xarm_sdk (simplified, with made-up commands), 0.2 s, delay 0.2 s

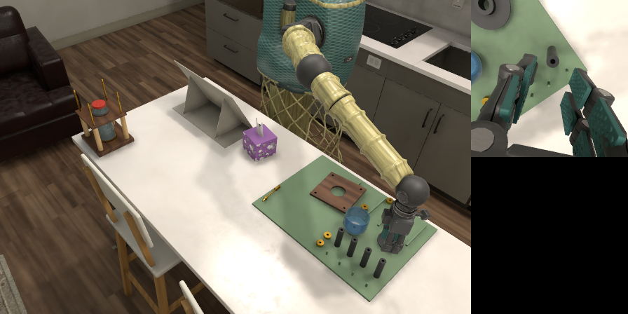R 927 -590 198, 0 0 -100, 65 -76 0, 40. Base. Camera 1248 -1439 1250, -59 44 -67, 60 80 1
arm.set_servo_cartesian([927.3, -590.4, 198.0, -180.0, 0.0, 40.4])
arm.set_gripper_position(304)
base.move(0.0, 0.0, 0.0)

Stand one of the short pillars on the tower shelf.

arm.set_servo_cartesian([927.6, -596.9, 162.4, -180.5, -0.3, 39.0])
